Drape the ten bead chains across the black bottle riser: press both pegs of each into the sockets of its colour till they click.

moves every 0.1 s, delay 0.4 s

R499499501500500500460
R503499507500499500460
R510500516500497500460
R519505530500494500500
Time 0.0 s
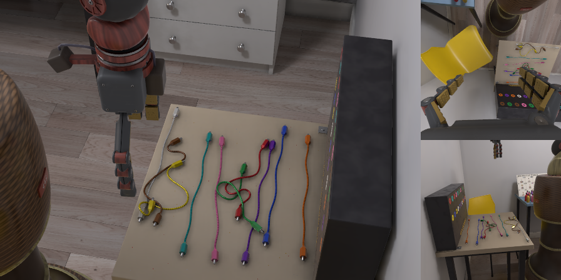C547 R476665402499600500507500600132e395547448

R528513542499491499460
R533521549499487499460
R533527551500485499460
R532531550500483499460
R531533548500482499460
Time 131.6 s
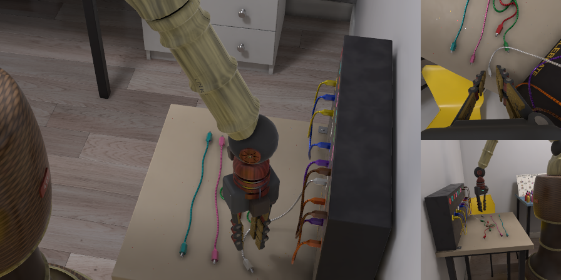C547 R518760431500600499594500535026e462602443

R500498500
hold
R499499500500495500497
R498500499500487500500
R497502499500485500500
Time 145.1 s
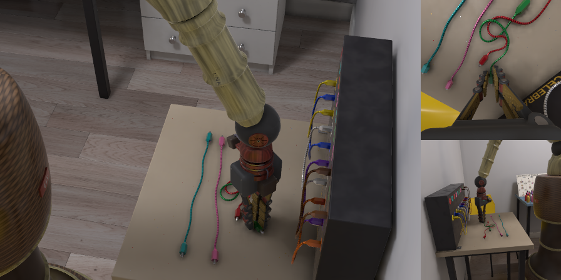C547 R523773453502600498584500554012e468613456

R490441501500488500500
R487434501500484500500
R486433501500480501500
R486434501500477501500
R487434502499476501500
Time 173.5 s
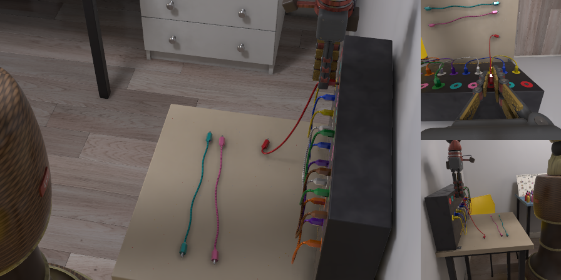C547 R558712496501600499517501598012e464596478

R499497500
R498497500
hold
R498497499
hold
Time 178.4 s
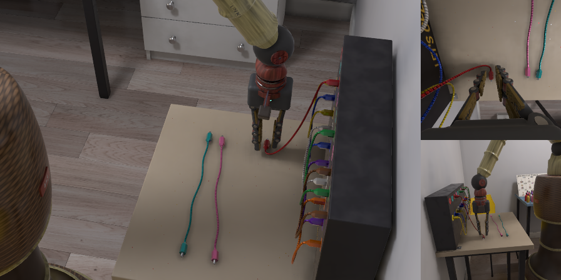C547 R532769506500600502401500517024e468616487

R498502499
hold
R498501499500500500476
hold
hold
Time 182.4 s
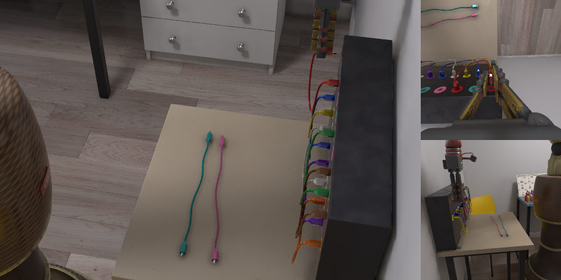C547 R559712521502600499518501598012e465601490

hold
hold
hold
hold
hold
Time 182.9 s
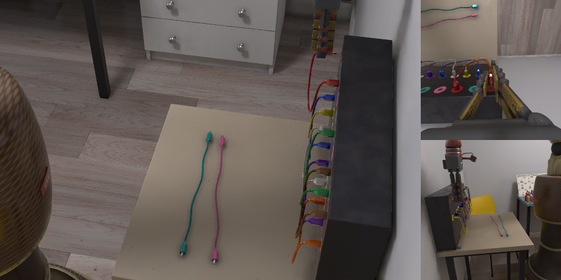C547 R559712521502600499518500598012e465601490

hold
R501498498
R504497497
R507497497
R507498498
R506499498
R507497497
R510495497
R513495496
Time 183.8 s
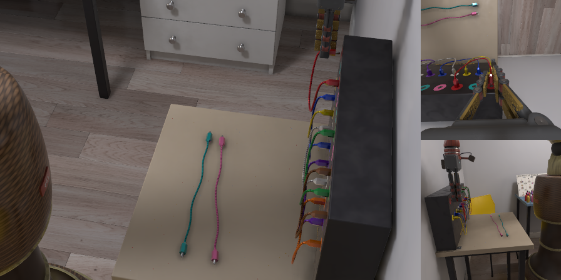C547 R561712520502600499518500598012e466602490

hold
hold
R503496498
R499497499
R498497499
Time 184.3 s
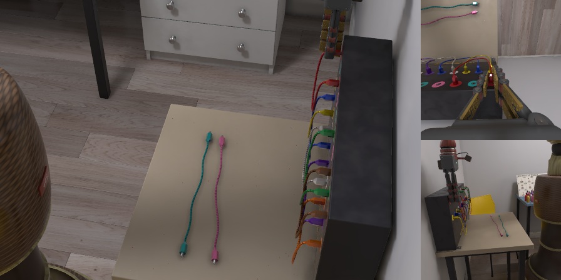C547 R564712520500600499518501598012e469607490

hold
hold
R498497499500500500500
hold
hold
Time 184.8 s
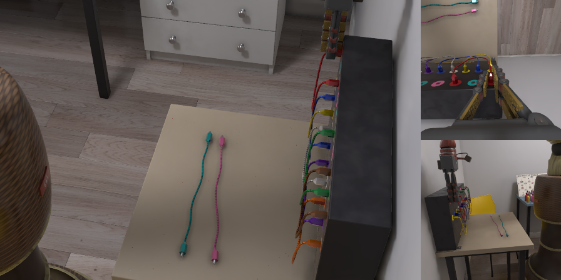C547 R564712520501600499518500598012e468606490

hold
R497497499500500499512
hold
hold
hold
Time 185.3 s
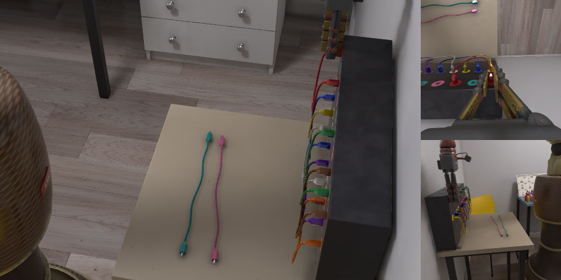C547 R564712520501600499518500598012e468605490

hold
hold
R497496499
R489487500
R475482502500497499500
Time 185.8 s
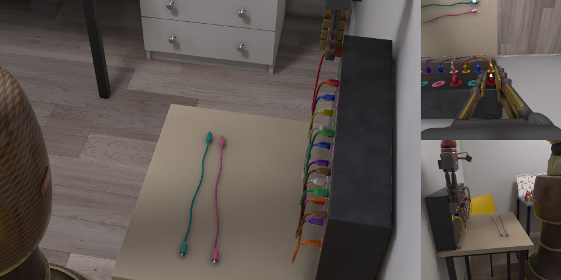C547 R564712520502600499518500598024e467604490

R455486503500489499500
R440499501500479500500
R438514498500469501500
R444527495500462501500
R454537491500459501500
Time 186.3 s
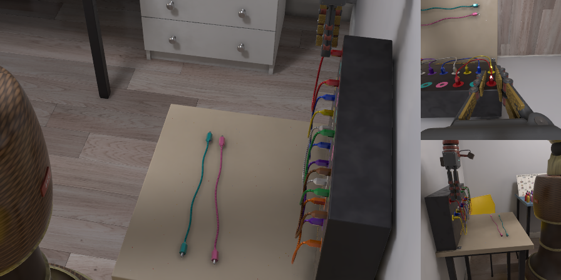C547 R561709520502600499517500598024e464598490

R462540488500459501500
R466541487499458501500
R468541486499458501500
R468543486500458500500
R469547486500459500500
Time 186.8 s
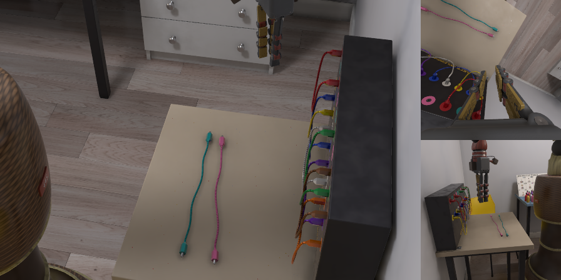C547 R531718519503600501461500592024e450585489

R471552487500461500500
R475554489500467500500
R482550492500478500500
R490539495500488499500
R495526497
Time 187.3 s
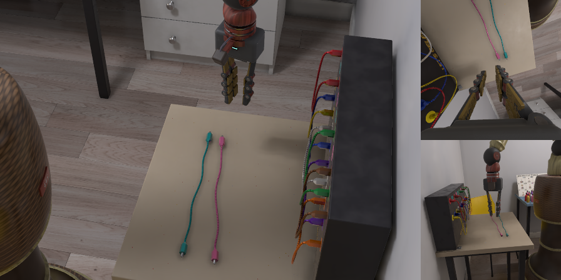C547 R514742512501600502408500540024e451590488

R497515498
R498505499500500500500
hold
hold
hold
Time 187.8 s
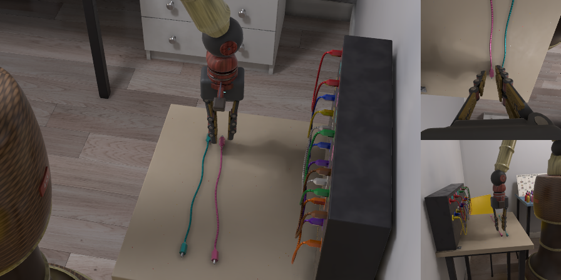C547 R506765509500600502400500505024e457604490

R501503499
R503507499
R502510499
R500509499
R498508499
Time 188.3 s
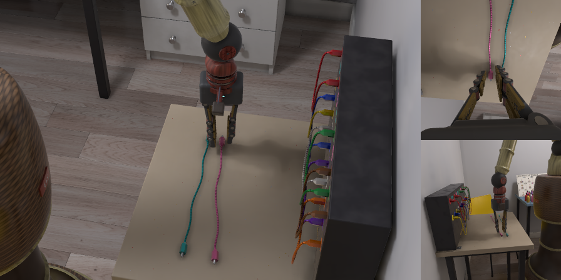C547 R506767509500600502400500505024e458605490

R499505500
hold
hold
hold
R499501499500501500476
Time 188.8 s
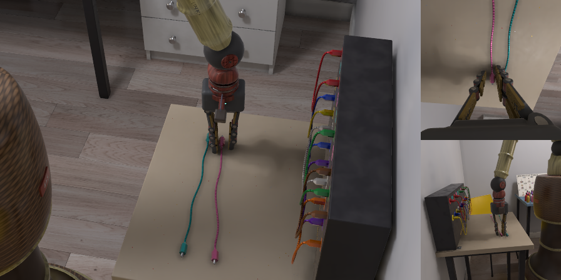C547 R507772508500600502400500505024e460610491

hold
R498501499501500499500
hold
hold
hold
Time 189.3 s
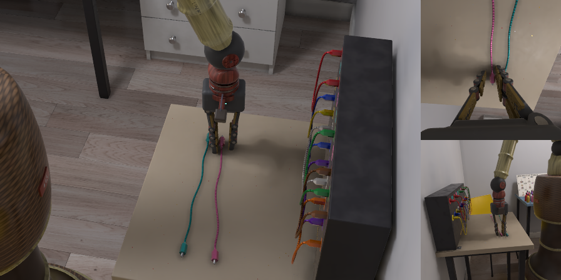C547 R507773509499600501400499505024e461611491

R500500500
hold
hold
hold
hold
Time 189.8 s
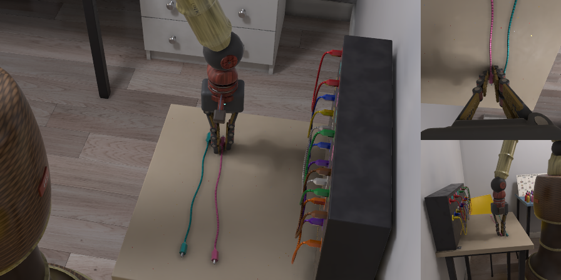C547 R507773509500600501400500505013e461611491

hold
R500488499
R500474496500501500500
R503459486500508500500
R505452475500516500500
R510452465500523500500
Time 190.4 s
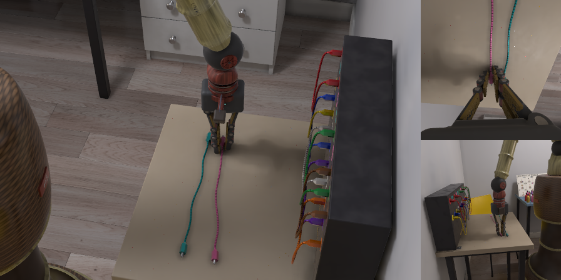C547 R507773509500600502400500505012e461611491

R513457459500527501500
R516460456500532501500
R517460457500535500500
R517459458500537500500
R518457460500538500500
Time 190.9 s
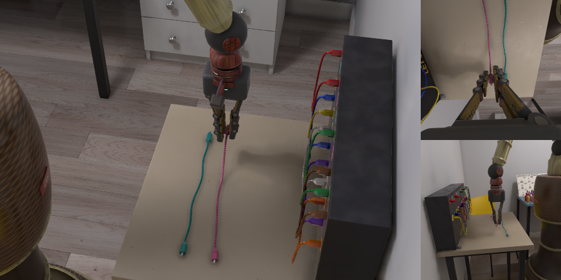C547 R510754500501600502403501525012e455595483

R520454463500539500500
R522453469500538500500
R525450481500537500500
R526450496499535501500
R525455517499531501500
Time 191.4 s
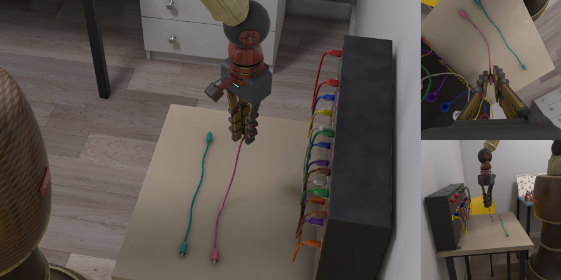C547 R519733478502600502437500577012e449583469

R524466534500527500500
R523487541500521499500
R523506538500514500500
R528518520501507500500
R533517501
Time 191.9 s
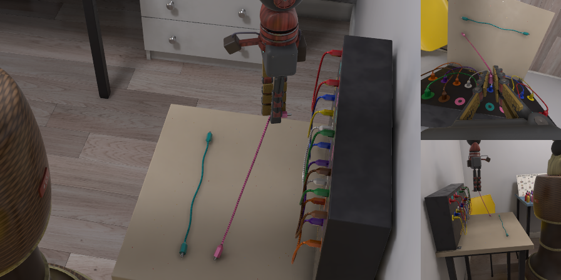C547 R532709473502600500496500600012e446576466

R528510492
R518503493
R507498497
hold
hold
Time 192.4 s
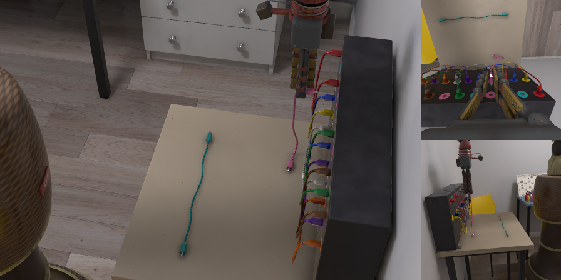C547 R547711487501600499519501598012e456586473

hold
R500499498
hold
R499499498
R499499498
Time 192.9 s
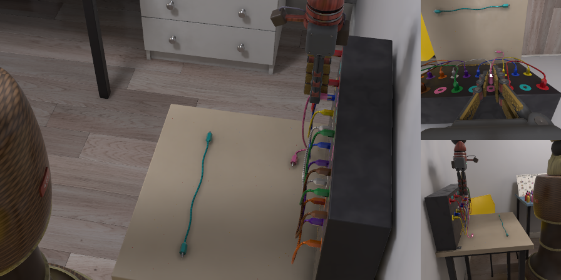C547 R552712486502600499518500598012e459589473

hold
R499498498
hold
hold
hold
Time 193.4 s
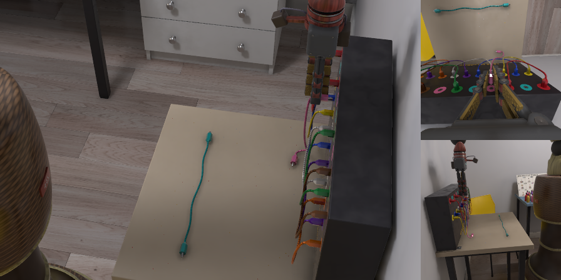C547 R552712485502600499518500598012e460590472

hold
hold
hold
hold
hold
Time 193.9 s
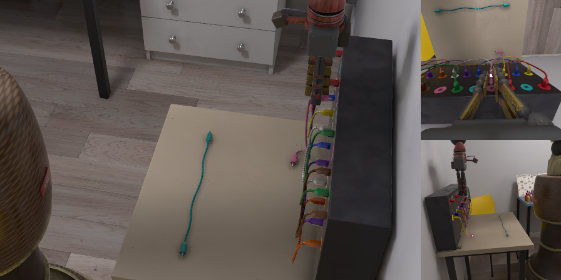C547 R552712485502600499518500598012e460590472

hold
hold
R501498499
R503498499
R505498499
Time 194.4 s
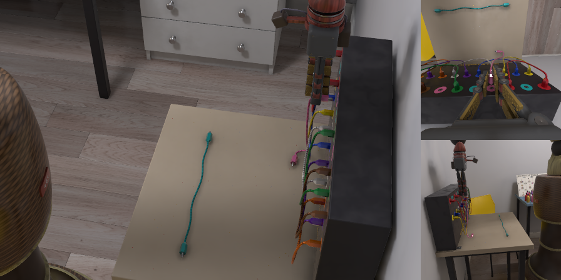C547 R552712485502600499518500598012e460590472

R506498498
R507497497
R507496497
R510496497
R512495496
R512495497
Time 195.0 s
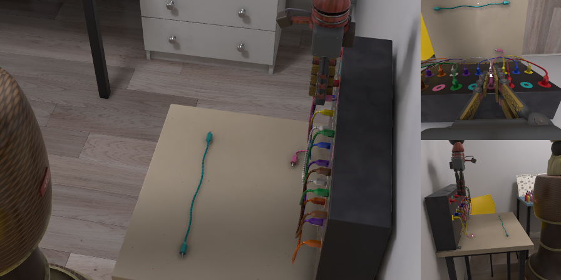C547 R554712485502600499518500598012e461591472

R508495497
R503496499
R499497499
R498497500
hold
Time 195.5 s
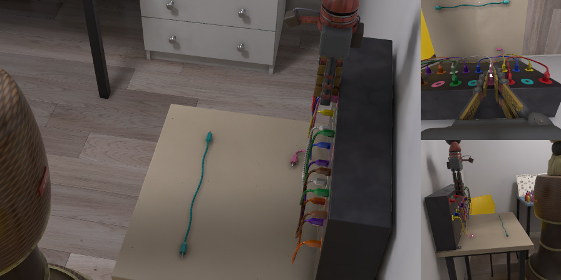C547 R557712484500600500518500598012e464595472

hold
R498497499500500500500
hold
hold
hold
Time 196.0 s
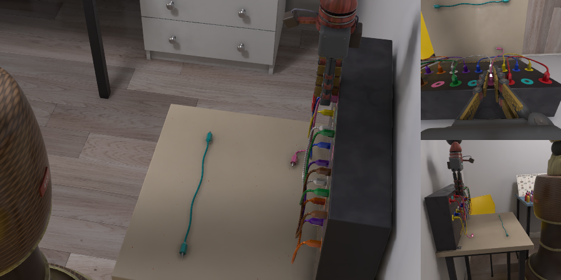C547 R557712484502600500518500598012e463593472

R498497499500500500510
R498497499500500500508
hold
hold
hold
hold
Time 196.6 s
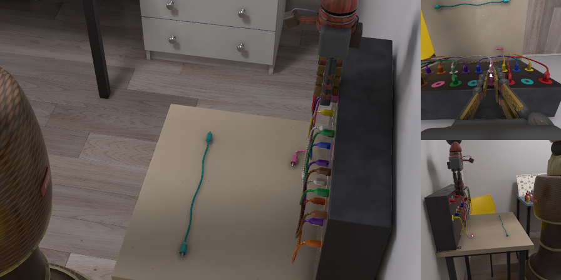C547 R557712484501600499518500598012e463593472

R496496500500500499500
R490488501
R478483505500504499500
R459491510500515500500
R450507515500526500500
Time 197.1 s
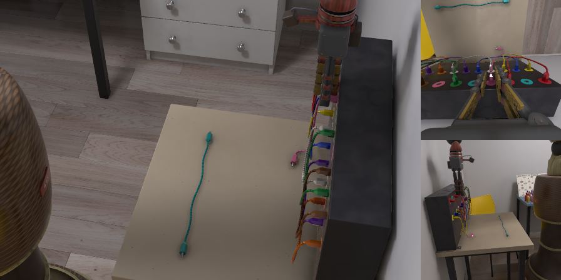C547 R557712484501600499518500598020e463593472

R459524516501535500500
R475537513502539499500
R489543510503541499500
R496543509504541498500
R498541508504541496500
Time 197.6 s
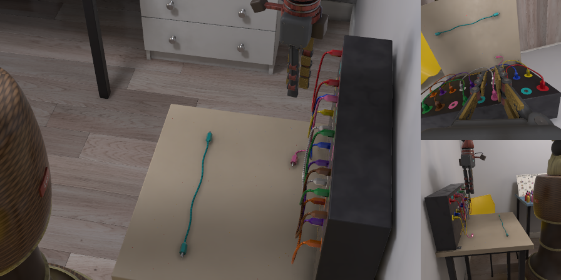C547 R540711490503600499543500590020e452582474

R498541508503541495500
R499543508502541494500
R502548508501540494500
R505554506500537495500
R510554504500529497500
